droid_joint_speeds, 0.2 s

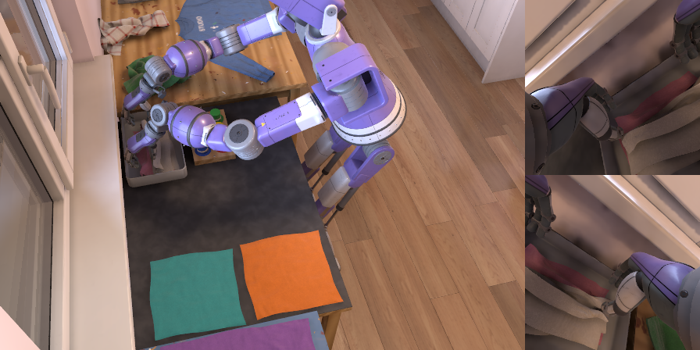R joints 71 28 -45 72 32 -64 30, 647 -200 57, -4 0 -100, 100 -1 -4, 40, tips 15 19 124, 21 74 125, 4 74 125, -13 75 122. L joints 89 6 -78 56 35 -62 57, 650 -18 59, -3 0 -100, -100 1 3, 40, tips 15 -19 124, 21 -74 125, 4 -74 125, -13 -75 122. Torso joints 454. Base. Camera 519 1186 1392, -14 -61 -78, -97 23 -1

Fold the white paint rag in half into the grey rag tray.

[-0.01, 0.20, -0.09, 0.38, -0.02, -0.03, 0.23, 0.58, 0.000, 0.000, 0.000, 0.000, 0.000, 0.000, 0.000, 0.000, 0.000, 0.000, 0.000, 0.000, 0.03, 0.17, -0.01, 0.45, -0.15, -0.19, 0.21, 0.58, 0.000, 0.000, 0.000, 0.000, 0.000, 0.000, 0.000, 0.000, 0.000, 0.000, 0.000, 0.000, 0.000, 0.000, 0.000, 0.00]
